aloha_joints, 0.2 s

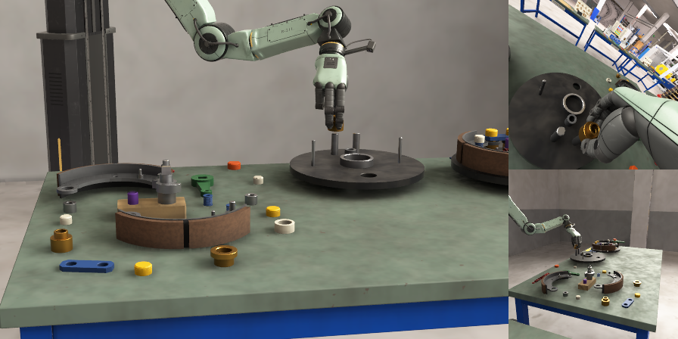R joints 2 30 77 -36 -98 72, 694 -133 949, 0 1 -100, 15 -99 -1, 31, tips 21 31 149, 31 81 150, 8 81 150, -14 51 67. Torso joints 734. Base. Camera 1160 -2067 1349, -32 91 -26, 94 33 0
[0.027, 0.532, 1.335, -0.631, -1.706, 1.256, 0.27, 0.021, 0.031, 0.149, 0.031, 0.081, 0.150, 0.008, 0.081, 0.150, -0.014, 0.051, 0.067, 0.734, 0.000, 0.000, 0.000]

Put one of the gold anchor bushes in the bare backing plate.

[0.027, 0.530, 1.323, -0.637, -1.692, 1.268, 0.14, 0.023, 0.053, 0.143, 0.030, 0.069, 0.147, 0.008, 0.069, 0.145, -0.014, 0.051, 0.068, 0.734, 0.000, 0.000, 0.000]
